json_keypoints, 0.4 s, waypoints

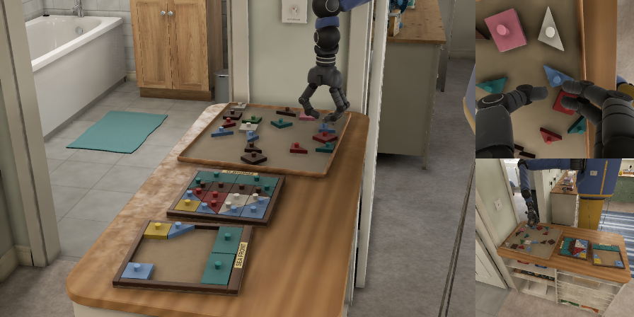R 479 -653 52, 1 1 -100, -93 37 -1, 22, tips 0 -23 159, 15 22 160, -15 22 160. Base. Camera 440 1244 777, 15 -90 -42, -99 -16 -2
{"arm": {"points": [477.4, -654.7, 172.2, 498.6, -661.1, 52.4, 459.7, -645.4, 52.0], "thumb": [0.0, -23.0, 158.5], "index": [15.2, 21.5, 160.0], "middle": [-15.2, 21.5, 160.1]}, "base": [0.0, 0.0, 0.000]}

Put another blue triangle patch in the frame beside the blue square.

{"arm": {"points": [474.5, -665.5, 166.0, 494.9, -673.0, 46.2, 456.3, -657.6, 45.9], "thumb": [0.0, -22.8, 158.5], "index": [15.2, 21.3, 159.9], "middle": [-15.2, 21.2, 160.2]}, "base": [-0.1, -0.1, 0.000]}
